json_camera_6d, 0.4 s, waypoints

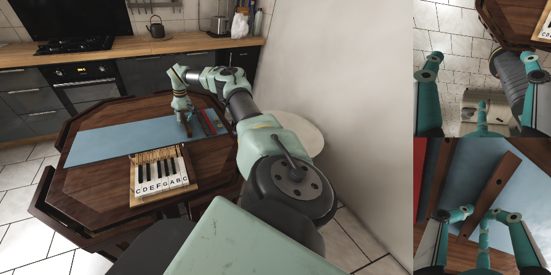R -120 -85 834, 0 73 68, -95 20 -22, 14, tips 0 -24 146, 7 8 142, -5 8 142. L -490 104 207, 0 73 68, 56 -57 61, 142, tips 0 82 147, 71 -41 147, -71 -41 147. Base. Head -56 43. Camera 1300, 0 -73 -68
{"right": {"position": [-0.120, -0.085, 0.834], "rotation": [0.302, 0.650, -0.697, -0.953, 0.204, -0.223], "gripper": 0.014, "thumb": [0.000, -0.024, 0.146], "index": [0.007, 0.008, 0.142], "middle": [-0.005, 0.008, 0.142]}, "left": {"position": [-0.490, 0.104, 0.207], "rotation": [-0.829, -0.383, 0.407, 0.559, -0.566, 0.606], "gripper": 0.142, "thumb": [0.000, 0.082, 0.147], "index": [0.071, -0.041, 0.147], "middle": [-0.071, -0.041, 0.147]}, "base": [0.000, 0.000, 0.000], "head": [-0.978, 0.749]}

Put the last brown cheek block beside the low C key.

{"right": {"position": [-0.120, -0.089, 0.829], "rotation": [0.302, 0.650, -0.697, -0.953, 0.204, -0.223], "gripper": 0.000, "thumb": [0.000, -0.001, 0.135], "index": [0.001, -0.006, 0.135], "middle": [0.001, -0.010, 0.133]}, "left": {"position": [-0.490, 0.104, 0.207], "rotation": [-0.829, -0.383, 0.407, 0.559, -0.566, 0.606], "gripper": 0.142, "thumb": [0.000, 0.082, 0.147], "index": [0.071, -0.041, 0.147], "middle": [-0.071, -0.041, 0.147]}, "base": [0.000, 0.000, 0.000], "head": [-0.977, 0.749]}
